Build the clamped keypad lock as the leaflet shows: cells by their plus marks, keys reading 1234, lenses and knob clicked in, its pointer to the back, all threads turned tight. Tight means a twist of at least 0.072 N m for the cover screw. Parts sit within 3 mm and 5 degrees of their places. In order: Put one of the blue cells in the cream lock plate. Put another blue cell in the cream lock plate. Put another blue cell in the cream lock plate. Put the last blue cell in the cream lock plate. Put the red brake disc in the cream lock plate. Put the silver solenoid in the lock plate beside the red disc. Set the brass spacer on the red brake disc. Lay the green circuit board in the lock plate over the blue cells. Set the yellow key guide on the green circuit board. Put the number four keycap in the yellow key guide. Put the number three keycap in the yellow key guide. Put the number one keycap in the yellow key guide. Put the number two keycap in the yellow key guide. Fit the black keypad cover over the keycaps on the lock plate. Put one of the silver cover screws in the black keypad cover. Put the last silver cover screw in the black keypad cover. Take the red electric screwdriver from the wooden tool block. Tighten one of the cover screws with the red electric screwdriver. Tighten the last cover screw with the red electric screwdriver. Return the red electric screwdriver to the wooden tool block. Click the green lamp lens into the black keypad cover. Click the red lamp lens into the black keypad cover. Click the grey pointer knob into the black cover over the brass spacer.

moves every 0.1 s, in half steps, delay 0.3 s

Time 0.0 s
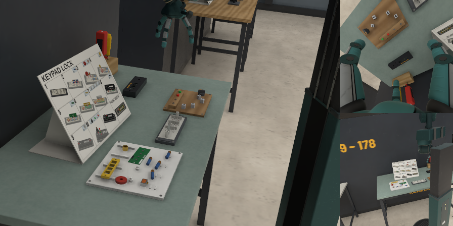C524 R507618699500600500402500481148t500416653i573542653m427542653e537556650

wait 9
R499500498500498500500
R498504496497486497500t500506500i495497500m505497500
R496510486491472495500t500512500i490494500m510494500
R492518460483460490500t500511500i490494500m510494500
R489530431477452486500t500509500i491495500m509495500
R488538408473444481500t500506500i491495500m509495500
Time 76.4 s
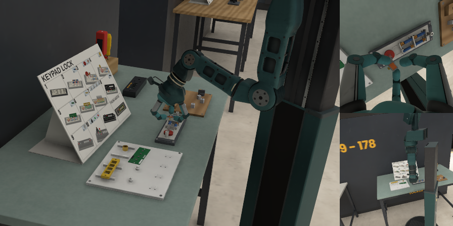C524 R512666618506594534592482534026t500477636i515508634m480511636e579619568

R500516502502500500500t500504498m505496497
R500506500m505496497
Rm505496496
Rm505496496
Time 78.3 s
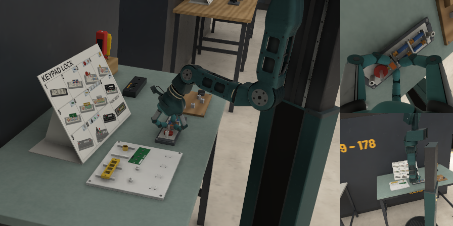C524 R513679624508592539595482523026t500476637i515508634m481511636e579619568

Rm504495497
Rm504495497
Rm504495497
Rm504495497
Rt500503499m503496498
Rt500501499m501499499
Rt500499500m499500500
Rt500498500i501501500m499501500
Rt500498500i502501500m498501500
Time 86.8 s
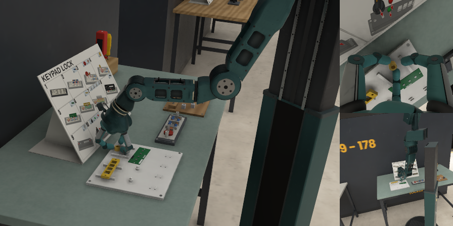C524 R469683582508597524598487518028t500477637i518510635m480512637e547613569

R500484500
R500472500500496500500t500503500i498499500m503498500
R500476498494484497500t500503498i497498498m504498497
R500490498489470495500t500509495i489494493m512493492
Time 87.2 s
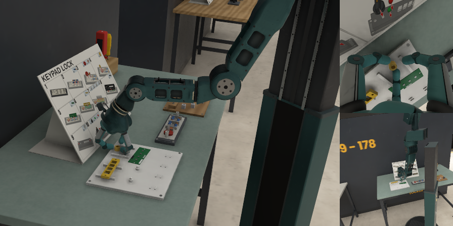C524 R469682582509597524598487518030t500477637i520512636m480512637e547613569

R498492498483452494500t500501499i498499498m503498498
R496492496478438495500t500506498i492495496m508495496
R495490495476430497500t500497503i504502504m495503504
R496492496476430499500
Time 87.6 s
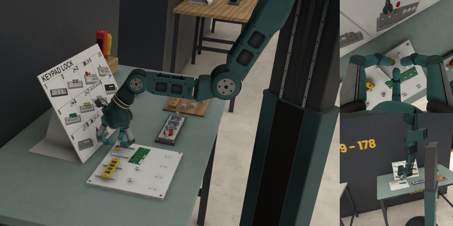C524 R470678581507598520593486533016t500483634i514508633m487508633e547613570

R496492496480438502500
R498494496484448502500
R498496498490466503500
R498500500494484501500
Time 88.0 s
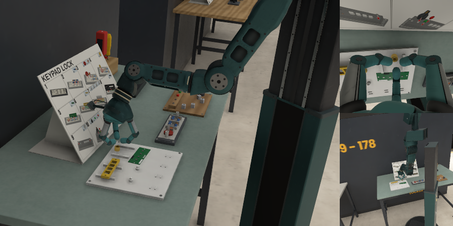C524 R469677580502600506566494575020t500481636i516509635m484509635e544611575

hold
hold
hold
hold
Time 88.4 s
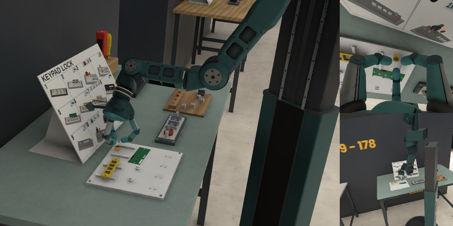C524 R468676579500600500548500588023t500480636i517510636m483510636e540609578

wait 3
R502518498
R504536498
R502536498
R500524500
R500512500
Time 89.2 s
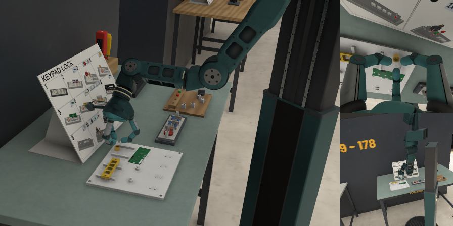C524 R468677579500600500549500587023t500480636i517510636m483510636e540609578

hold
hold
Rt500503500i498499500m502499500
Rt500506500i496498500m504498500
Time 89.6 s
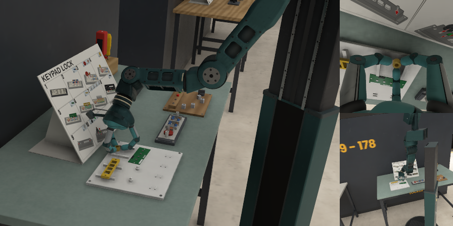C524 R469683579500600500549500587023t500480636i517510636m483510636e539608578

hold
Rt500504500i496498500m504498500
Rt500500499i499499499m501500499
Rt500501498i496498497m503498498
Rt500503497i494496495m506497496
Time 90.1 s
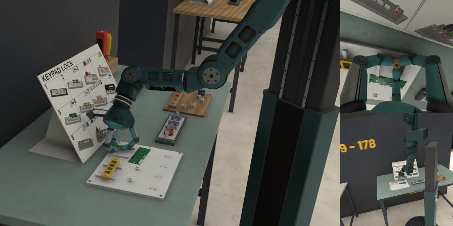C524 R469683579500600500549500587016t500485637i515508636m485508636e539608578

Rt500504497m506497496
hold
hold
R500492500
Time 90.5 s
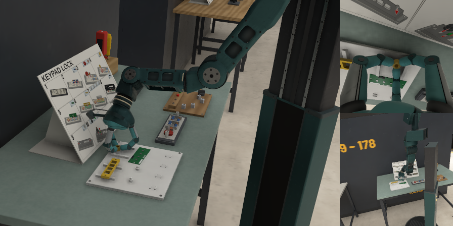C524 R469683579500600500549500587015t500485636i513508636m486508636e539608578

R500482502
R509470509
R522462519500504500500
R544466535500510500500
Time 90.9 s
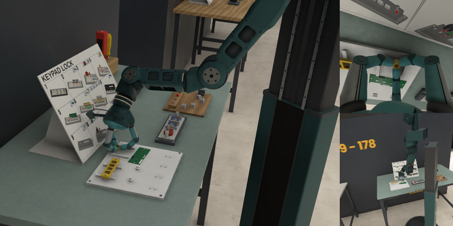C524 R469683579500600500549500587014t500485635i513508635m487508635e539609578

R564474552500514500500
R579478564500518498500
R584478570500520498500
R586480573500524498500
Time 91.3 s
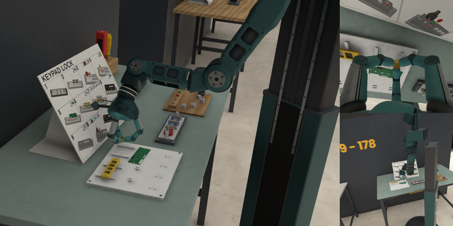C524 R473676583499600500552500586014t500485635i513508635m487508635e545611579

R586480571500526498500
R584480570500526498500
R579482566502526498500
R564488554502524498500
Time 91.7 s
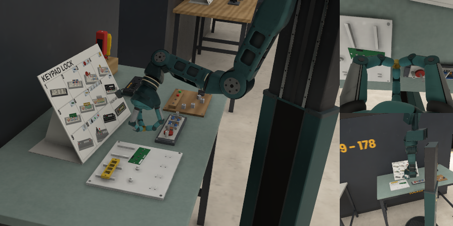C524 R491671598500600500564501577014t500485635i513508635m487508635e559616579

R546498540500518498500
R524514521
R509526509502504498500
R502520502
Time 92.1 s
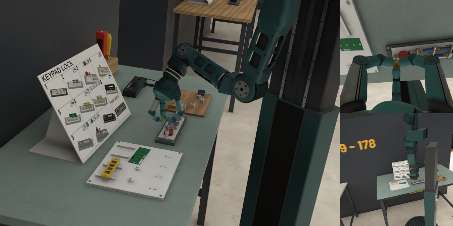C524 R507667611499600500577501564014t500485635i513508635m487508635e568618578

hold
hold
hold
hold
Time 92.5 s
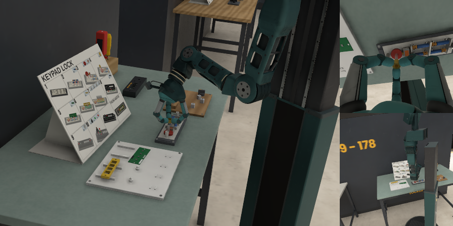C524 R510671614500600500580500560014t500485635i513508635m487508635e570618577

hold
hold
R500502500500500502500
R500504500
R502512500
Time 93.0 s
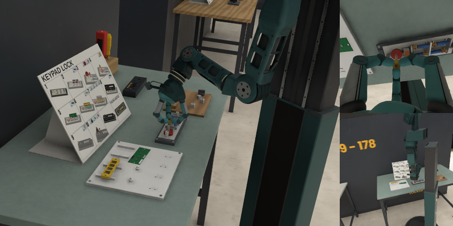C524 R510671614500600500580500560014t500485635i513508635m487508635e570618577

R500520500502500502500
R500530500
R500534500
R500530500
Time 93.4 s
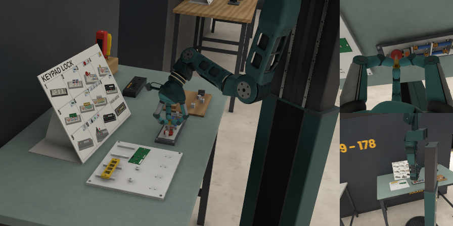C524 R510673614499600500580500560014t500485635i513508635m487508635e570618577

R500520500
R500510500t500503499i495496497
Ri495496497
Ri495496497
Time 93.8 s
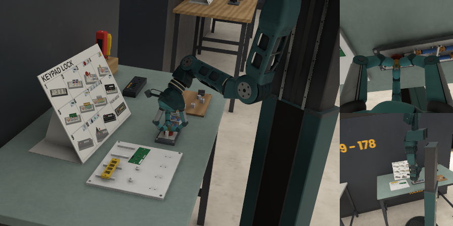C524 R510679614499600501580501560014t500485635i513508635m487508635e570618576

Rt500503498i495496496m504496497
Ri495496496m504496497
Ri495496496m504496497
Rt500502499i497497498m503497498
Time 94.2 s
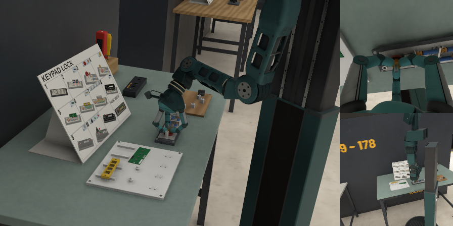C524 R510680614499600501580501561014t500485636i513508636m487508635e570618576

Rt500501499i499499499m501499499
Rt500499500i501500500m499500500
Rt500498500m499501500
Rt500498500i501501500m498501500
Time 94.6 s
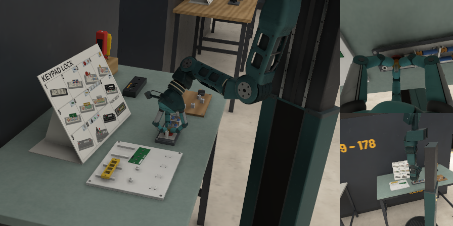C524 R510680614499600501580501560014t500485636i513508636m487508635e570618576

Rt500498500i502501500m498501500
Rt500498500
hold
hold
Rt500499500
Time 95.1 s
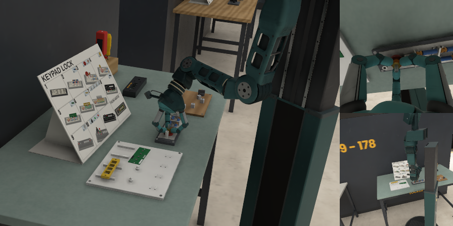C524 R510680614499600501580501560019t500482636i515509636m484509636e570618576

Ri501501500
Rm499500501
hold
R500496500
R500478498
R498462496t500497500i502501500m497502500
R494464485502504498500t500491500i507504500m492504500
R483476472504508498500t500487502i512507502m488507502
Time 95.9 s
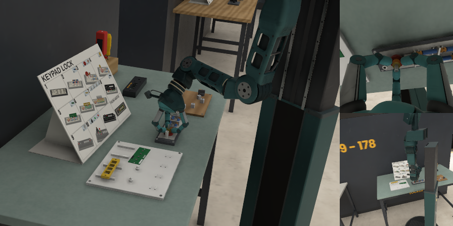C524 R510679614499600501580501560023t500481636i517510636m483510636e570618576

R468488446508514497500t500488503i511506503
R457494424515522496500
R450496410519528496500m497502501
R445494405518530498500
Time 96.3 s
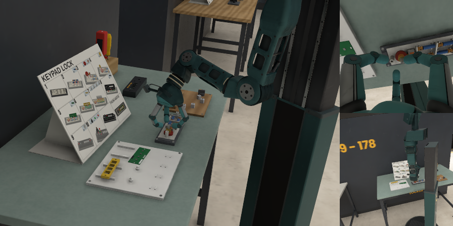C524 R508672610499600503582498557042t500470637i525514637m475514637e571618575

R445496403518530500500
R446496409518528502500
R458500427514522502500
R470504448508518501500
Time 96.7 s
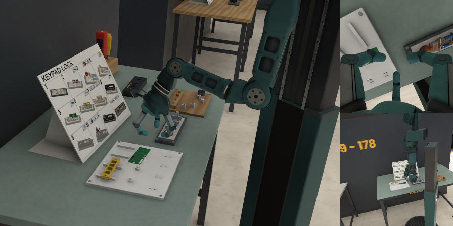C524 R497671591505599516592489539052t500465639i530517639m471517639e574619570

R485518472504510500500
R495526489502504502500
R500520498
hold
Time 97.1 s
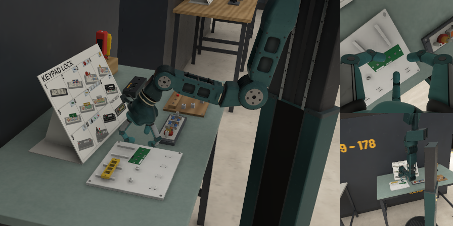C524 R489672578507597525596487523052t500465639i530517639m471517639e568618568

hold
hold
hold
hold
hold
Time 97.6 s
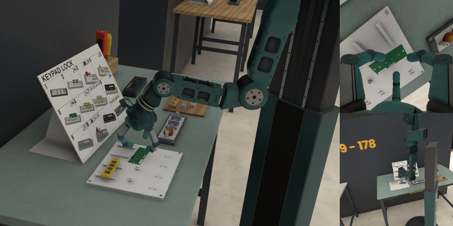C524 R489675577507597525597487522052t500465639i530517639m471517639e568618568

R500510500
R500522500
R500532500
R500534500
R500526500
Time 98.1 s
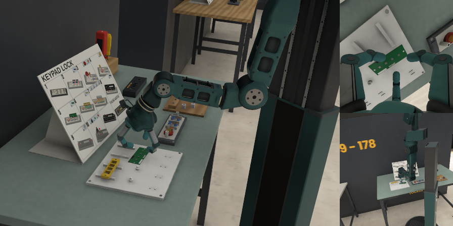C524 R489677577507597525597487522052t500465639i530517639m471517639e568618568

R500514500
Rt500501499
hold
Rm499501502
